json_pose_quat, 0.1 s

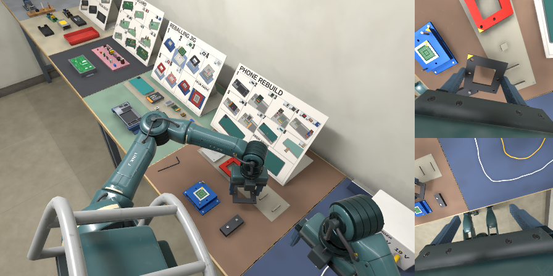R 393 -139 272, 0 0 -100, 0 -100 0, 110. L 489 171 69, -1 5 -100, 80 -60 -4, 79. Base. Camera 74 -171 890, 41 55 -73, 81 -59 1
{"right": {"position": [0.393, -0.139, 0.272], "rotation": [0.001, -1.000, 0.000, 0.000], "gripper": 0.110}, "left": {"position": [0.489, 0.171, 0.069], "rotation": [0.026, -0.894, -0.448, -0.010], "gripper": 0.079}, "base": [0.000, 0.000, 0.000]}

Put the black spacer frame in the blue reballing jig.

{"right": {"rotation": [0.000, -1.000, 0.000, 0.000]}, "left": {"position": [0.449, 0.206, 0.069], "rotation": [0.016, -0.961, -0.277, -0.007], "gripper": 0.069}}
